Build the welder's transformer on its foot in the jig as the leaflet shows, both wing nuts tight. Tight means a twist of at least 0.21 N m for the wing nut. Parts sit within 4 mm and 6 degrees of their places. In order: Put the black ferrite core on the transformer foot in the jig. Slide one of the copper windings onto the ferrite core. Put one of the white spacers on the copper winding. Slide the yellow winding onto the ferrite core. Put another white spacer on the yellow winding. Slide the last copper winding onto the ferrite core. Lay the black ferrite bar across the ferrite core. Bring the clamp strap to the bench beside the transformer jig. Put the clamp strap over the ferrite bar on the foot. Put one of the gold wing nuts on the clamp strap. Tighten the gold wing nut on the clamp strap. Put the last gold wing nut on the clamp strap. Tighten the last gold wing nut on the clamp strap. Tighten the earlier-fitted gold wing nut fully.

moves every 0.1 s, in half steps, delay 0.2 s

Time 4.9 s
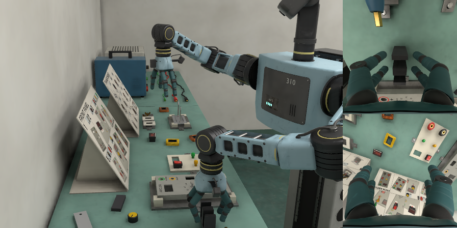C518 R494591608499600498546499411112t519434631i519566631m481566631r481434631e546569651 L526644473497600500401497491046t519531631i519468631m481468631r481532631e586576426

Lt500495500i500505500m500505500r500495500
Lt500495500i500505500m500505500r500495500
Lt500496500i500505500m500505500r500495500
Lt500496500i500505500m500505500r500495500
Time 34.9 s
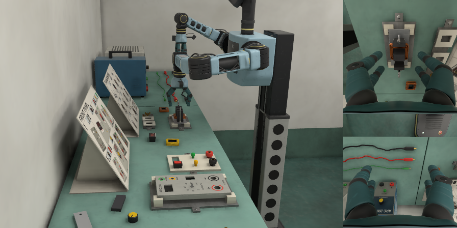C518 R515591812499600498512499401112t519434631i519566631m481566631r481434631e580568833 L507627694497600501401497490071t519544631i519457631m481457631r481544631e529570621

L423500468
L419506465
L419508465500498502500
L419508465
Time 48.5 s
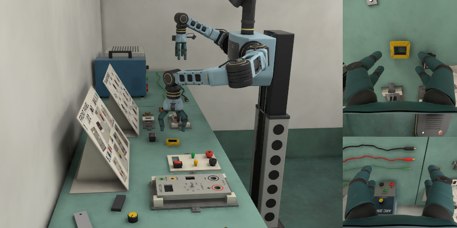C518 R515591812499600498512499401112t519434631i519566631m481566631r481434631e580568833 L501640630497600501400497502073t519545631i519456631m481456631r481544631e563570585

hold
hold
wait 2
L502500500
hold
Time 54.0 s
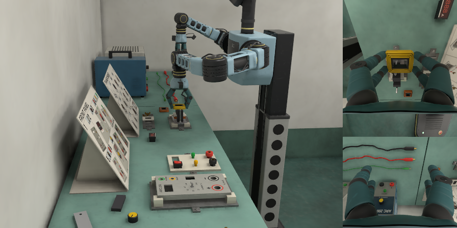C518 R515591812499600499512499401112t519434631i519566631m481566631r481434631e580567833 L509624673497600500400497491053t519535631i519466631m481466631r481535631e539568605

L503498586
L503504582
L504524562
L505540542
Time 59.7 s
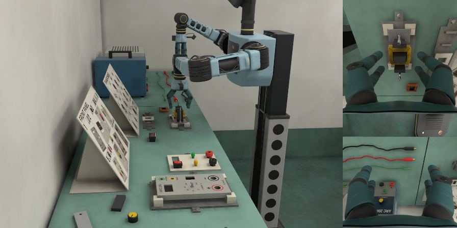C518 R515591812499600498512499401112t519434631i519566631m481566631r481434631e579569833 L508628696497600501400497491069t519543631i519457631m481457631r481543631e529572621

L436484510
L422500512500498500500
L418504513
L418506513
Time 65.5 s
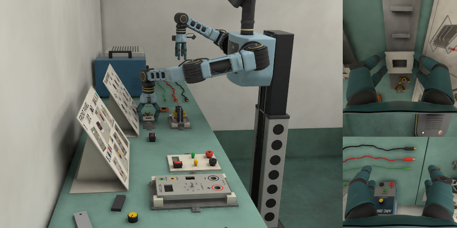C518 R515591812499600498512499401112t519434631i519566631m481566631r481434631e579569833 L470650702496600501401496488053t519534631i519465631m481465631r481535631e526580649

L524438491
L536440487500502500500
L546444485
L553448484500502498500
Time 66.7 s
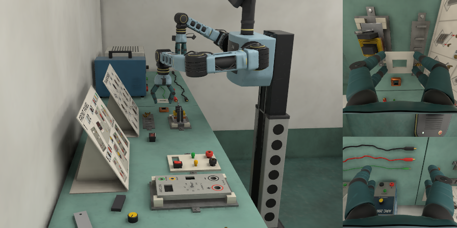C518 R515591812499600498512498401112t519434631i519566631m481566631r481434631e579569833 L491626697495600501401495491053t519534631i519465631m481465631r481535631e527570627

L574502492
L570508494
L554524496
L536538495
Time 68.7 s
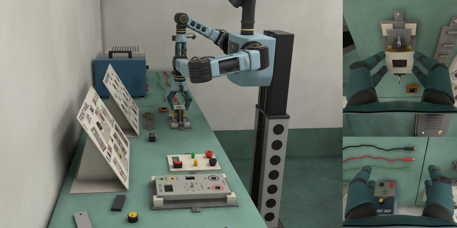C518 R515591812499600498512499401112t519434631i519566631m481566631r481434631e579569833 L509635695496600501400496491053t519534631i519465631m481465631r481535631e530574621

L502512498
L502512498
L502512498
L502512498
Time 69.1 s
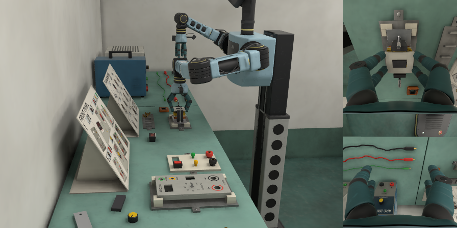C518 R515591812499600498512499401112t519434631i519566631m481566631r481434631e579569833 L509637695496600501400496491053t519534631i519465631m481465631r481535631e530575621

L502512498
L502512498
L502510498
L502508498
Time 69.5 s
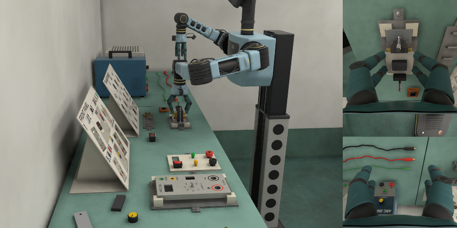C518 R515591812499600498512499401112t519434631i519566631m481566631r481434631e579569833 L509640695496600501400496491053t519534631i519465631m481465631r481535631e530576622

L502498498
L502498498
hold
hold
hold
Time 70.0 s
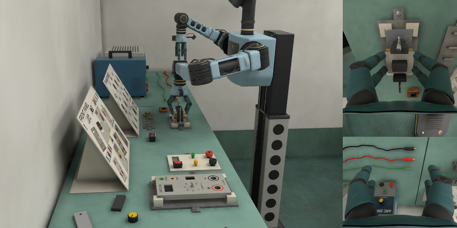C518 R515591812499600498512499401112t519434631i519566631m481566631r481434631e579568833 L509640695496600501400496491053t519534631i519465631m481466631r481534631e530576622

hold
Lt500494499i500510498m500509499r500491499
Lt500497500i500504500m500504500r500496500
Lt500501500i500499500m500499500r500501500
Lt500503500i500497500m500497500r500503500
Lt500505500i500495500m500495500r500505500
Lt500510500i500491500m500491500r500509500
Lt500508500i500493500m500493500r500507500
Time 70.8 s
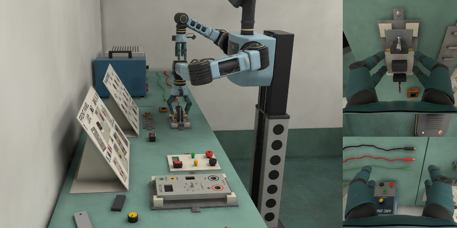C518 R515591812499600498512499401112t519434631i519566631m481566631r481434631e579569833 L509640695496600501400496491057t519536631i519463631m481463631r481537631e530576622

Lt500504500i500496500
hold
hold
R497508482t500509500i500491500m500491500r500509500 L504484498
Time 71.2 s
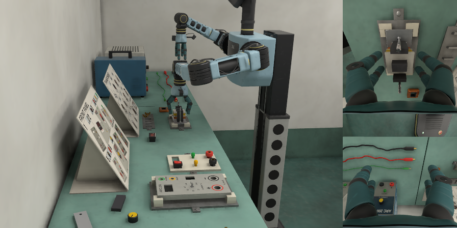C518 R515591812499600498512499401112t519434631i519566631m481566631r481434631e579569833 L509640695496600501400496491072t519544631i519456631m481456631r481544631e530576622

R489518464t500512500i500488500m500488500r500512500 L504466498
R482530443t500511500i500489500m500489500r500511500e472500499 L502446498
R478538429t500511499i500490499m500490499r500510499 L502436498
R474544421t500502500i500499500m500499500r500501500 L502436488
R475544415t500507501i500489501m500489501r500511501 L505440478
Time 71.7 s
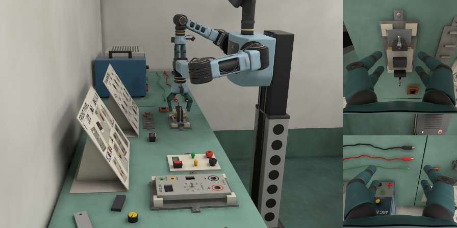C518 R512595806499600499512499401091t519447631i519554632m481554632r481446632e576568833 L509634695496600501400496491072t519544631i519456631m481456631r481544631e530574621

R475544415498502502500t500504500i500496500m500496500r500504500 L507456460
R477544415e448472492 L508470444
R475544417t500502500i500496500m500496500r500504500e444460488 L508480430
R475544415t500512500i500480499m500480499r500520499e440450484 L510486424
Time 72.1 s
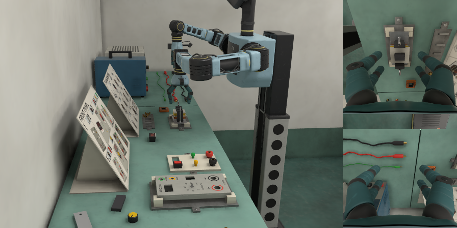C518 R507604790499600499511499401076t519454631i519547632m481547632r481453632e567565832 L510624690496600501400496491072t519544631i519456631m481456631r481544631e532570616

R475546415t500504500i500494500m500494500r500506500e435446478 L510490422e540494439
R475546417500502502500t500497499i500504499m500504499r500496499e431440470 L510492422
R472544421 L510490422
R472544421t500495500e427438452 L510488422
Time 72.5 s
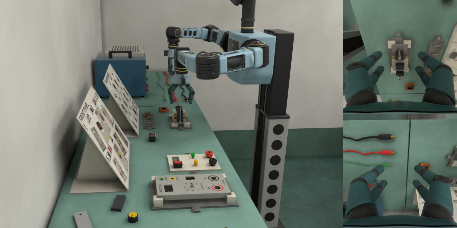C518 R503611777499600499511499401060t519461631i519537632m481537632r481463632e556556829 L511622679496600501400496491072t519544631i519456631m481456631r481544631e539568605

R473544419 L510488422e552488448
R473544419i500502500m500502500r500498500e422442433 L512490422
R473542419e424448426 L510490422
R475546419498502502500 L510490424
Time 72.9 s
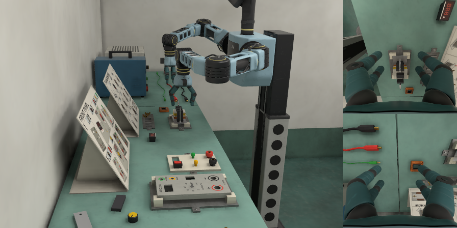C518 R498619764499600500510500400075t519454631i519545631m481545631r481455631e543546819 L513621665496600501400496491072t519544631i519456631m481456631r481544631e548567595

R476550427 L510490424
R480556437 L510490424
R487570458 L510490424
R493578476 L510490426
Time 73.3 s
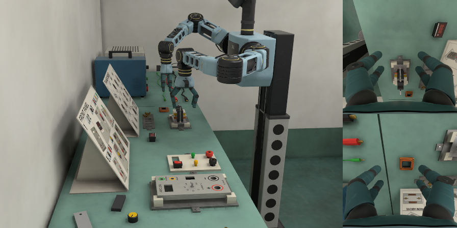C518 R493628751499600500509500400076t519454631i519546631m481546631r481454631e531541807 L514619652496600501400496491072t519544631i519456631m481456631r481544631e559566587

R498570490 L508492440
R500554496 L507494456
R502532500 L505496474
hold
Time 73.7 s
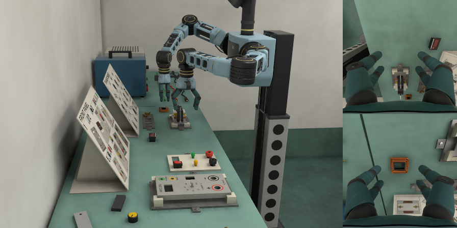C518 R492640746499600499509499400076t519454631i519546631m481546631r481454631e525545802 L515617640496600502400496491072t519544631i519456631m481456631r481544631e569566583

hold
hold
hold
hold
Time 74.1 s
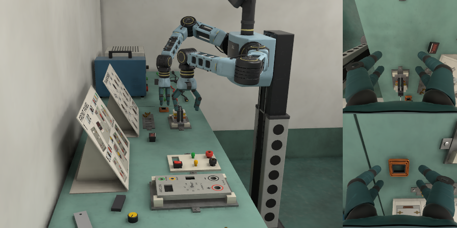C518 R492643746498600499509499400076t519454631i519546631m481546631r481454631e525546802 L516617638496600501400496491072t519544631i519456631m481456631r481544631e570566582

L502500502
R502498500 L502500504
hold
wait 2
R502508502
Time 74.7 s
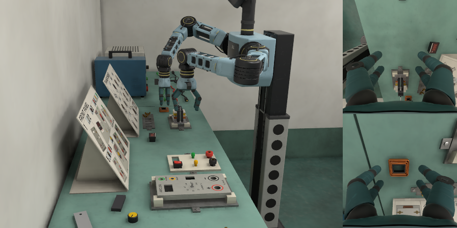C518 R492643746498600499509499400076t519454631i519546631m481546631r481454631e525546802 L515617638496600501400496491072t519544631i519456631m481456631r481544631e569566583

R502518502
R502528502
R502536502e488510486
R502540504500502500500e485504480
R502540504e485498474
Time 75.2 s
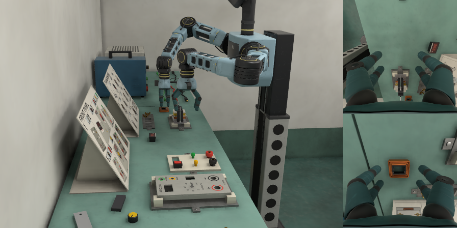C518 R492647746499600499509499400076t519454631i519546631m481546631r481454631e524548800 L515617638496600501400496491072t519544631i519456631m481456631r481544631e569566583

R502532504
R502524504e489498480
R502514502
hold
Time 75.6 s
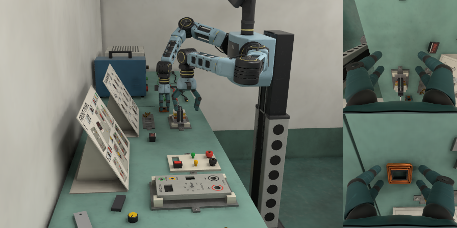C518 R492653747499600499508499400076t519454631i519546631m481546631r481454631e522547797 L515617638496600501400496491072t519544631i519456631m481456631r481544631e569566583

hold
hold
hold
Rt500504500i500495500m500495500r500505500
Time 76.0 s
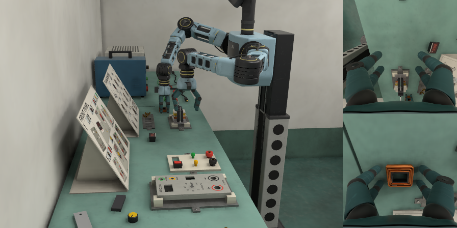C518 R492654747499600499508499400074t519455631i519545631m481545631r481455631e521547796 L515617638496600501400496491072t519544631i519456631m481456631r481544631e569566583

hold
Rt500504500i500495500m500495500r500505500
Rt500505500i500495500m500495500r500505500
Ri500495500m500495500r500505500
Rt500505500i500495500m500495500r500505500
Rt500505500i500495500m500495500r500505500
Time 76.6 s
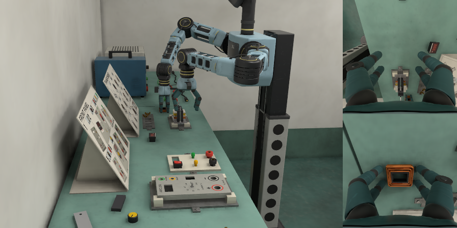C518 R492654747499600499508499400064t519460631i519540631m481540631r481460631e521547796 L515617638496600501400496491072t519544631i519456631m481456631r481544631e569566583

Rt500505500i500495500m500495500r500505500
Rt500505500i500495500m500495500r500505500
Rt500503500
Rt500507498i500488498m500488498r500512498
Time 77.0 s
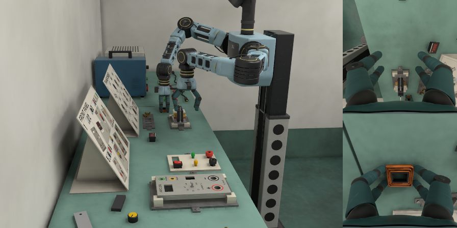C518 R492654747499600499508499400053t519465631i519535631m481535631r481465631e521547796 L515617638496600501400496491072t519544631i519456631m481456631r481544631e569566583

Rt500512497i500481496m500481496r500519496
Ri500480496m500480496r500519496
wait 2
R502480500
R502462500
R504440502
R506424504500502500500
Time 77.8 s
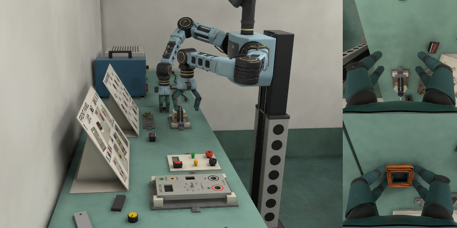C518 R492653747499600499508499400053t519466630i519535631m481535631r481466631e522546796 L515617638496600501400496491072t519544631i519456631m481456631r481544631e569566583

R514418508500508500500
R522418511500514500500
R532422515500518500500
R535424519500522500500
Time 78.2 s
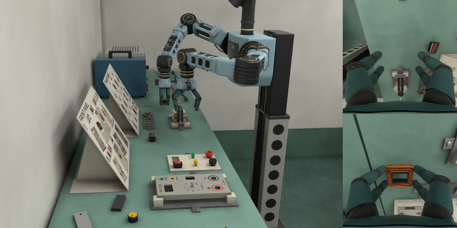C518 R493640748498600499506499400053t519466630i519535631m481535631r481466631e527539801 L515617638496600501400496491072t519544631i519456631m481456631r481544631e569566583

R537424521500524500500
R539424521500524498500
R539424521500524498500
R539426521500522498500
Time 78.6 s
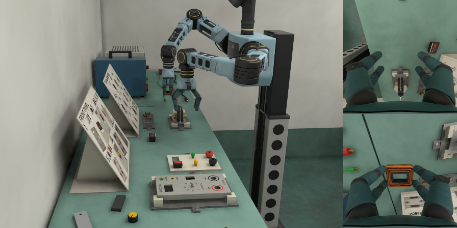C518 R499626751497600498491498400053t519466630i519535631m481535631r481466631e536534809 L515617638496600501400496491072t519544631i519456631m481456631r481544631e569566583

R531440517500518500500
R524456513500514500500
R514476506
R508488502 L500500500
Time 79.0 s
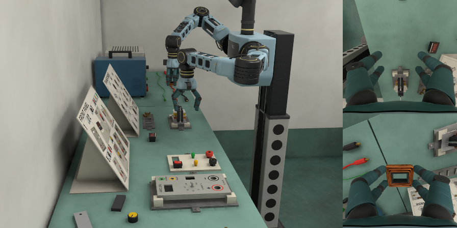C518 R504615754497600498480498402053t519466630i519535631m481535631r481466631e545533814 L516617638496600501400496491072t519544631i519456631m481456631r481544631e569566583

hold
hold
hold
hold
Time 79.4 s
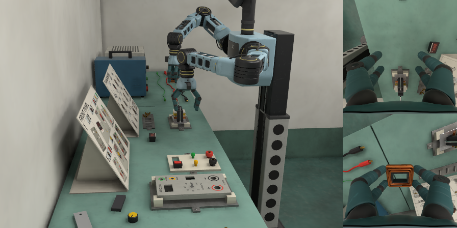C518 R505614754497600498478498402053t519466630i519535631m481535631r481466631e546533815 L515617638496600501400496491072t519544631i519456631m481456631r481544631e569566583

hold
L502498502 B500501500
L502498504 B500502500
L502500508 B500503500
L502500510 B500504500
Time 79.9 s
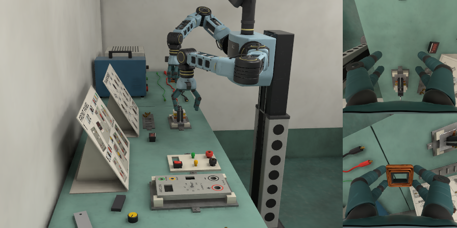C518 R505614754497600498478498402053t519466630i519535631m481535631r481466631e546533815 L515617638496600501400496491072t519544631i519456631m481456631r481544631e569566582

R502498500 L502500512 B500505500
L502498514 B500507500
L499498516 B500508500
L499500518 B500508500
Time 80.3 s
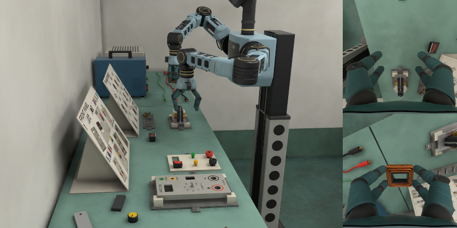C518 R505614752497600498478498402053t519466630i519535631m481535631r481466631e546533812 L515617638496600501400496491072t519544631i519456631m481456631r481544631e567566581

L499500522 B500509500
L499500526 B500510500
L499498526 B500511500
L499498528 B500511500
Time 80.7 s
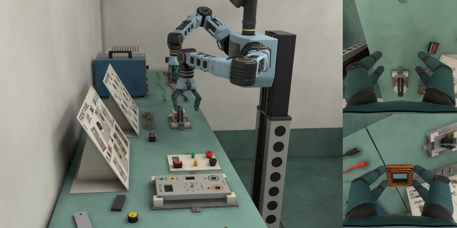C518 R506614748497600498478498402053t519466630i519535631m481535631r481466631e546533808 L515617638496600501400496491072t519544631i519456631m481456631r481544631e565566578

L499498530 B500512500
L499500532 B500513500
L499500534 B500514500
L499500534 B500514500
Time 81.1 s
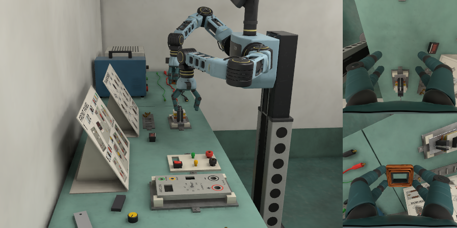C518 R506614742497600499478498402053t519466630i519535631m481535631r481466631e547533803 L515617638496600501400496491072t519544631i519456631m481456631r481544631e561566575

L499498536 B500515500
L499498538e467494521 B500516500
L499498540 B500516500
L499500540 B500516500
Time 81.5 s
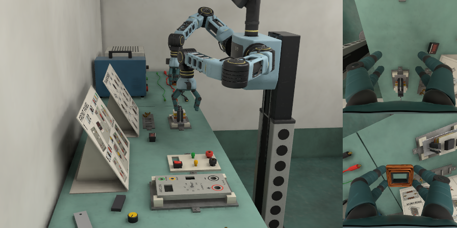C518 R507614736497600499478498402053t519466630i519535631m481535631r481466631e548533797 L515617638496600501400496491072t519544631i519456631m481456631r481544631e556566572

L497498542 B500516500
L497500542 B500517500
L497500542 B500517500
L499500540 B500517500
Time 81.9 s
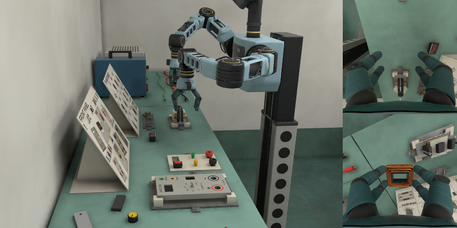C518 R508614728497600499478498402053t519466630i519535631m481535631r481466631e549533790 L515617638496600501400496491072t519544631i519456631m481456631r481544631e551566569

L499500542 B500517500
L499498542 B500517500
L499498542 B500517500
L499498542 B500517500
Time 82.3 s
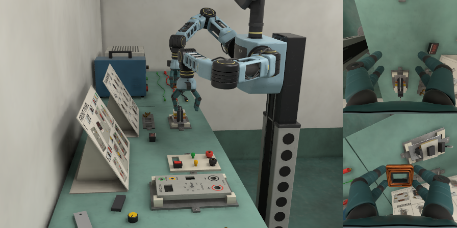C518 R509614721497600499478498402053t519466630i519535631m481535631r481466631e549533782 L515617637496600501400497491072t519544631i519456631m481456631r481544631e546566567

L499500542 B500517500
L499500540 B500517500
L499500540 B500516500
L499500538 B500515500
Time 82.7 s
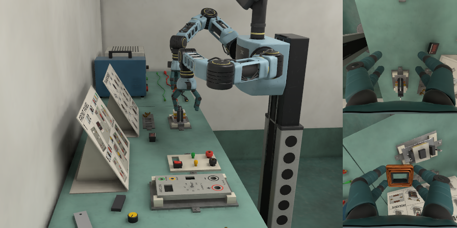C518 R509614714497600499478498402053t519466630i519535631m481535631r481466631e550533775 L515617637496600501400497491072t519544631i519456631m481456631r481544631e542566565

L499498538 B500515500
L499498538 B500515499
L499498534 B500514499
L499500532 B500513500
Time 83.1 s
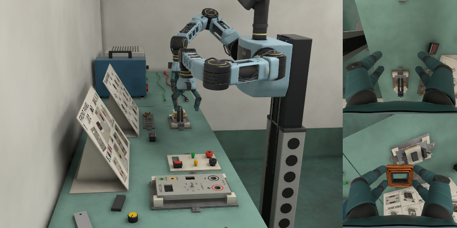C518 R510614708497600499478498402053t519466630i519535631m481535631r481466631e551533768 L515617638497600501400497491072t519544631i519456631m481456631r481544631e539566565

L499500532 B500513501
L499500530 B500512500
L499498526 B500511500
L499498526 B500510500
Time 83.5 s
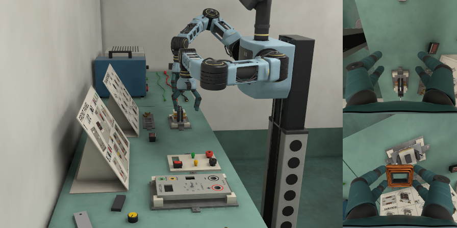C518 R511614701497600499478498402053t519466630i519535631m481535631r481466631e552533763 L515617638497600501400497491072t519544631i519456631m481456631r481544631e537566564

L499498524 B500509500
L499500522 B500509500
L499500518 B500508500
L502500514 B500507500
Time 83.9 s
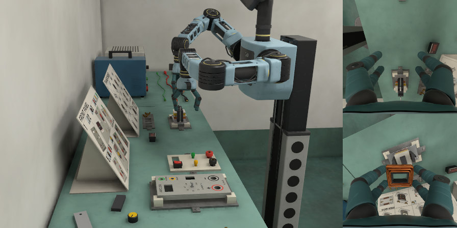C518 R511614698497600498478498402053t519466630i519535631m481535631r481466631e552533759 L515617638496600501400497491072t519544631i519456631m481456631r481544631e536566564

L502498512 B500505500
L502498512 B500504500
L502498510 B500504500
L502500506
